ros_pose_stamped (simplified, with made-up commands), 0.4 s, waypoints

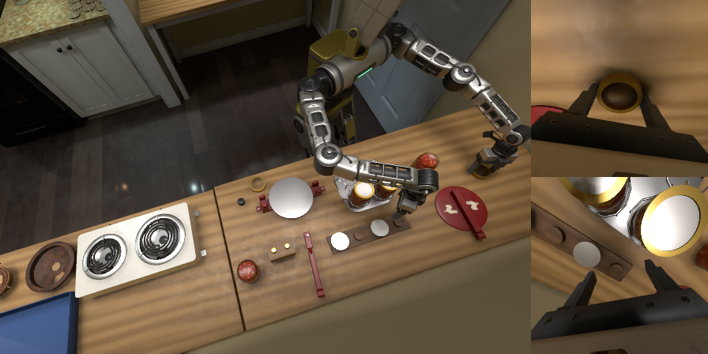R 544 -204 116, 0 0 -100, -45 89 0, 86. L 649 236 14, 12 -10 -99, 62 78 0, 73. Base. Camera 550 -722 1030, -40 20 -89, 59 80 -9
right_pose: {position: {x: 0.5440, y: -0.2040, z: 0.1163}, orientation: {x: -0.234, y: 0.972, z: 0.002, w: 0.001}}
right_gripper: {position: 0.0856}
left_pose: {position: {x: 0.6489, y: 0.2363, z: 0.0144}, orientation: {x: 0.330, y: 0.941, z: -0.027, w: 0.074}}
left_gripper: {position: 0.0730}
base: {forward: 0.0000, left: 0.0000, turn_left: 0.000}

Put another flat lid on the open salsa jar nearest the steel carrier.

right_pose: {position: {x: 0.5609, y: -0.2802, z: 0.0821}, orientation: {x: -0.405, y: 0.915, z: -0.001, w: 0.000}}
left_pose: {position: {x: 0.6489, y: 0.2361, z: 0.0142}, orientation: {x: 0.330, y: 0.941, z: -0.026, w: 0.075}}
left_gripper: {position: 0.0603}
base: {forward: 0.0000, left: -0.0001, turn_left: 0.000}
